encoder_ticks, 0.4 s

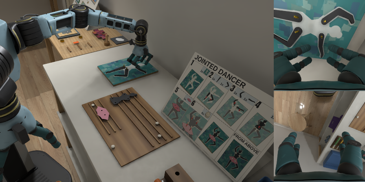R joints 122 10 -112 52 -56 98 128, 562 -91 300, 0 0 -100, 0 100 0, 112, tips 19 -66 131, 19 66 131, -19 66 131, -19 -66 131. L joints 104 101 -113 69 -90 80 46, 287 695 41, -1 1 -100, 22 98 1, 37, tips 19 27 111, 19 -27 111, -19 -27 111, -19 27 111. Torso joints 643. Base. Camera 918 -184 711, -47 63 -62, 80 61 2
3432,2163,771,2638,1410,3159,3503,112,19,-66,131,19,66,131,-19,66,131,-19,-66,131,3227,3197,765,2834,1026,2962,2571,37,19,27,111,19,-27,111,-19,-27,111,-19,27,111,643,0,0,2048

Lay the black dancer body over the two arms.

3432,2163,771,2638,1409,3159,3503,112,19,-66,131,19,66,131,-19,66,131,-19,-66,131,3214,3237,839,3065,985,3023,2363,38,19,27,112,19,-27,111,-19,-27,111,-19,27,111,643,0,0,2048
